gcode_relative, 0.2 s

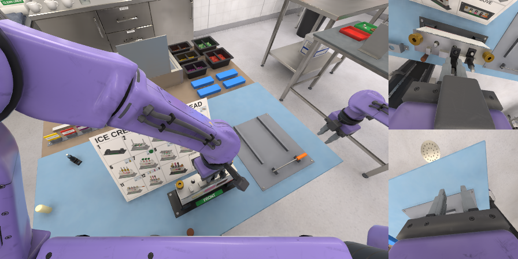R 508 -577 91, 0 0 -100, -96 -30 0, 36. L 301 -51 191, 0 0 -100, 49 -87 1, 14. Base. Head 0 55. Camera 122 0 694, 58 0 -82, 0 -100 0

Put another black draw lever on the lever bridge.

T2 G91 G1 X-1.0 Y0.6 Z-6.3 A0.0 B0.0 C-0.5 S0.0
